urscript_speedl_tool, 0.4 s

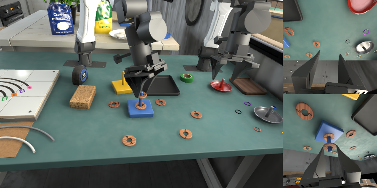R 21 316 492, 32 91 -27, 65 0 76, 39. L 293 267 535, -2 97 -23, 99 -1 -12, 58. Camera 391, 4 55 83, 100 -7 0

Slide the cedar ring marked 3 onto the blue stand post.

speedl(in_tool([0.001, -0.002, 0.021, 0.01, -0.04, 0.00]), a=5) # right
rq_move(158) # right
speedl(in_tool([0.000, 0.000, 0.000, 0.00, 0.00, 0.00]), a=5) # left
rq_move(59) # left
